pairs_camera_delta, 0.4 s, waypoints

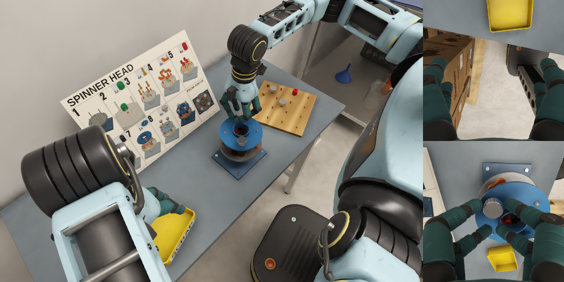R 77 -76 745, -1 61 79, 72 55 -42, 27, tips 19 -21 131, 19 22 131, -19 11 127, -19 -10 127. L -106 151 417, 5 56 82, 57 -69 44, 112, tips 19 66 131, 19 -66 131, -19 -66 131, -19 66 131. Base. Camera 739, -5 -56 -82

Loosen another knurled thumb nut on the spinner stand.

R: position x=-3 y=-9 z=+6 rotation rx=+3.3 ry=+38.0 rz=+55.6 grip=+1 thumb thumb_x=+0 thumb_y=-1 thumb_z=+1 index index_x=+0 index_y=+0 index_z=+0 middle middle_x=+0 middle_y=+11 middle_z=+4 ring ring_x=+0 ring_y=-13 ring_z=+4 | L: position x=+0 y=+0 z=+0 | base forward=+0 left=+0 turn_left=+0.0
